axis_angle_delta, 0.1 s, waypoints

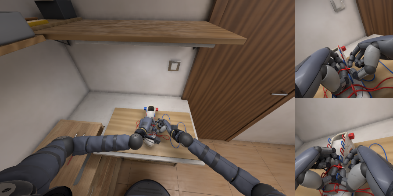R 478 -13 949, 6 86 -50, 100 -9 -4, 5, tips 17 33 106, 18 62 108, 6 43 74, -10 40 66, -21 39 59. L 484 0 954, 38 -30 -87, -91 6 -42, 0, tips 17 -36 106, 19 -53 108, 7 -44 66, -10 -41 59, -22 -40 54. Base. Camera 132 7 1561, 71 6 -70, 8 -100 0

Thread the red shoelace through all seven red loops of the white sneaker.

right position: 0.1 -0.1 -0.1; gripper: 0.1; thumb: 0.0 0.4 0.0; index: 0.0 -0.5 -0.1; middle: 0.0 0.0 0.0; ring: 0.0 0.0 -0.1; little: 0.0 0.0 0.0
left thumb: 0.0 -0.2 -0.1; index: 0.0 0.2 -0.1; middle: 0.0 0.0 0.0; ring: 0.0 -0.1 0.1; little: 0.0 0.0 0.1
base: 0.0 0.0 -0.1
